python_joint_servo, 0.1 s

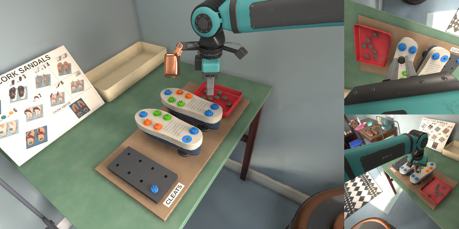R joints -14 2 100 0 78 -26, 660 154 177, 0 1 -100, -65 76 1, 19. Camera 280 603 610, 59 -44 -67, -67 -74 -10
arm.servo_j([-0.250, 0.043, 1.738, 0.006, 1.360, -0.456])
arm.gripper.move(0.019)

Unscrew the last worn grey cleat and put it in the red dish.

arm.servo_j([-0.147, 0.061, 1.760, -0.003, 1.321, -0.374])
arm.gripper.move(0.000)
